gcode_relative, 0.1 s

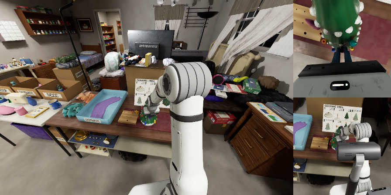R 569 29 138, 33 2 -94, 6 -100 0, 12. Camera 11 138 715, 81 -12 -57, -14 -99 0

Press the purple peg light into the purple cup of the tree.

G91 G1 X0.0 Y0.0 Z0.0 A0.0 B0.0 C0.0 S0.0
